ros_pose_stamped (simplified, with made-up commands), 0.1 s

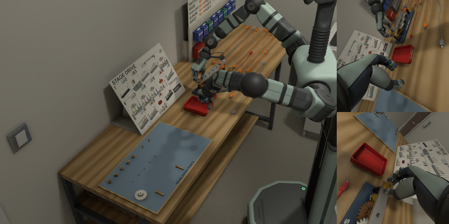R 541 -290 101, 0 0 -100, 72 70 0, 17, tips 12 24 104, 20 53 106, 4 54 105, -8 36 47. L 494 -22 137, 0 0 -100, -46 89 0, 36, tips 13 -15 104, 20 -63 105, 6 -64 105, -9 -34 56. Base. Camera 450 1387 1203, 12 -78 -62, -99 -11 -7
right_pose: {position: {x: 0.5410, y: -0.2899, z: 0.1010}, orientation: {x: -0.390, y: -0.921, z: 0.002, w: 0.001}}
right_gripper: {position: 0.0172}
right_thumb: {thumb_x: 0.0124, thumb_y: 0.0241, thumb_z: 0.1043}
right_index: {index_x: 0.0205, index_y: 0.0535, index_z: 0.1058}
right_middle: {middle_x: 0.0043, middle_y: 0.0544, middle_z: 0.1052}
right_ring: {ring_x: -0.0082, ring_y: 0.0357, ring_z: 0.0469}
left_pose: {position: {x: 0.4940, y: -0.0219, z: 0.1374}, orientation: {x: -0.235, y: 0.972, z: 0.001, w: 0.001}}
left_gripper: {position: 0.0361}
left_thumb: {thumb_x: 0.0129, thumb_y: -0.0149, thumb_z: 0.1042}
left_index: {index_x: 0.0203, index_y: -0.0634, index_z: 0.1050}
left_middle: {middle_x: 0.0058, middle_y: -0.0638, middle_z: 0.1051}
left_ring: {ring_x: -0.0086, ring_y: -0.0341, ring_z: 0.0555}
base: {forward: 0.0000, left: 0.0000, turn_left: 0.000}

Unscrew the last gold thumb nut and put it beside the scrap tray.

right_pose: {position: {x: 0.5413, y: -0.2904, z: 0.1009}, orientation: {x: -0.173, y: -0.985, z: 0.002, w: 0.001}}
right_gripper: {position: 0.0023}
right_thumb: {thumb_x: 0.0126, thumb_y: 0.0428, thumb_z: 0.0981}
right_index: {index_x: 0.0185, index_y: 0.0429, index_z: 0.1025}
right_middle: {middle_x: 0.0046, middle_y: 0.0460, middle_z: 0.1020}
right_ring: {ring_x: -0.0081, ring_y: 0.0350, ring_z: 0.0476}
left_pose: {position: {x: 0.4943, y: -0.0214, z: 0.1375}, orientation: {x: -0.235, y: 0.972, z: 0.000, w: 0.001}}
left_gripper: {position: 0.0362}
left_thumb: {thumb_x: 0.0128, thumb_y: -0.0149, thumb_z: 0.1042}
left_index: {index_x: 0.0203, index_y: -0.0639, index_z: 0.1050}
left_middle: {middle_x: 0.0057, middle_y: -0.0635, middle_z: 0.1050}
left_ring: {ring_x: -0.0086, ring_y: -0.0341, ring_z: 0.0553}
base: {forward: 0.0001, left: 0.0000, turn_left: 0.000}
